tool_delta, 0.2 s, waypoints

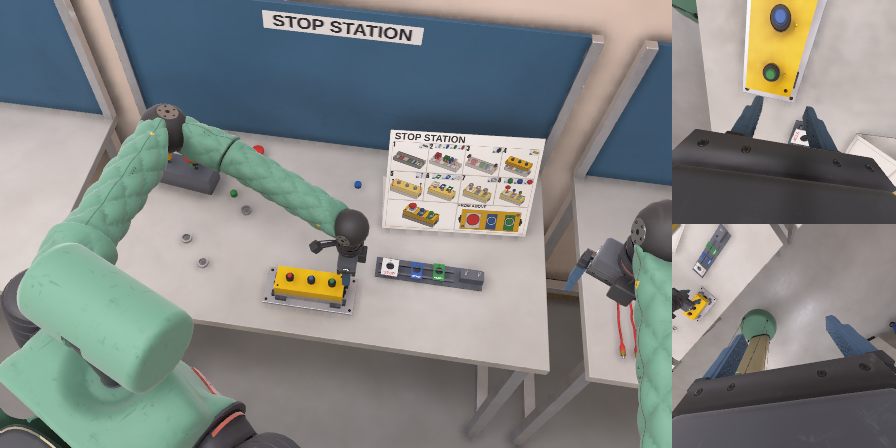R 443 876 424, 0 100 0, 80 0 -59, 110. L 54 1424 778, -1 100 0, 14 0 99, 56. Base. Camera 1525, 1 84 54, 100 -2 0

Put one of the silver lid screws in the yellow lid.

R500500500500500500500 L448512500500499500471 B500500500
